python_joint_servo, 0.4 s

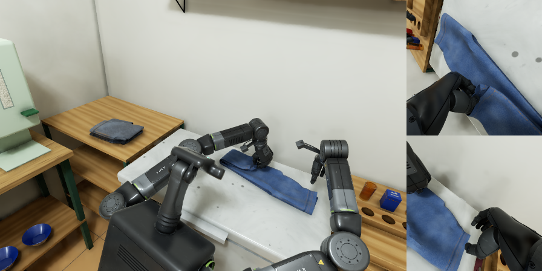R joints 139 42 -84 69 -92 84 -160, 688 -280 977, -1 0 -100, 99 14 0, 44, tips 15 18 124, 21 76 125, 4 76 125, -13 77 122, -27 79 110. L joints 135 -11 -99 26 109 -84 -62, 716 -23 895, 35 45 -82, -3 88 47, 0, tips 17 -47 122, 21 -60 126, 4 -54 124, -12 -51 122, -27 -53 109. Torso joints 65. Base. Camera -181 -325 1577, 70 49 -52, 60 -80 7
right.servo_j([2.422, 0.727, -1.471, 1.198, -1.614, 1.470, -2.790])
right.gripper.move(0.044)
right.move_thumb(0.015, 0.018, 0.124)
right.move_index(0.021, 0.076, 0.125)
right.move_middle(0.004, 0.076, 0.125)
right.move_ring(-0.013, 0.077, 0.122)
right.move_little(-0.027, 0.079, 0.110)
left.servo_j([2.356, -0.183, -1.727, 0.457, 1.901, -1.469, -1.087])
left.gripper.move(0.000)
left.move_thumb(0.017, -0.047, 0.122)
left.move_index(0.021, -0.060, 0.126)
left.move_middle(0.004, -0.054, 0.124)
left.move_ring(-0.012, -0.051, 0.122)
left.move_little(-0.027, -0.053, 0.109)
torso.move(0.065)
base.move(0.000, 0.000, 0.000)

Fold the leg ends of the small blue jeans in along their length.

right.move_thumb(0.015, 0.017, 0.124)
left.servo_j([2.352, -0.199, -1.730, 0.442, 1.893, -1.468, -1.089])
left.move_thumb(0.021, -0.080, 0.099)
left.move_index(0.020, -0.032, 0.113)
left.move_middle(0.004, -0.045, 0.119)
left.move_ring(-0.012, -0.052, 0.122)
